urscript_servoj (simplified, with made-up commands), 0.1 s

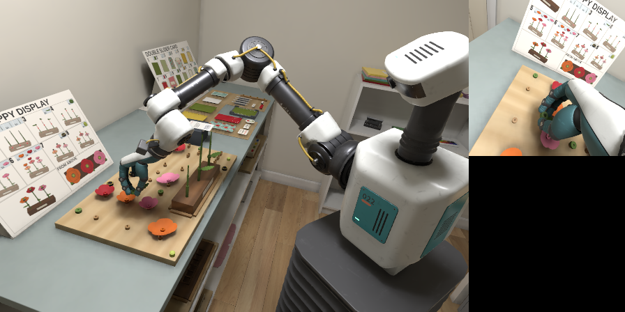R joints -11 126 100 -96 47 -90, 497 -441 122, 12 12 -99, 58 -81 -3, 7, tips 15 36 124, 24 57 125, 6 58 125, -10 41 60, -22 40 54. Torso joints 227. Base. Camera 653 218 618, -51 -71 -49, -84 53 11
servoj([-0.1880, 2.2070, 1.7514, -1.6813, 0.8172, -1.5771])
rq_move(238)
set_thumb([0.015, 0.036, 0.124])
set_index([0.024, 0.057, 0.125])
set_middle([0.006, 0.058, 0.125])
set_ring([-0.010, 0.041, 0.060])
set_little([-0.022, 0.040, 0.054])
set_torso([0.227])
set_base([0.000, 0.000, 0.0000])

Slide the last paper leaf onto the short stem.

servoj([-0.1715, 2.2869, 1.7807, -1.6170, 0.9571, -1.3937])
rq_move(255)
set_thumb([0.016, 0.040, 0.123])
set_index([0.023, 0.055, 0.124])
set_middle([0.006, 0.057, 0.125])
set_little([-0.021, 0.040, 0.054])
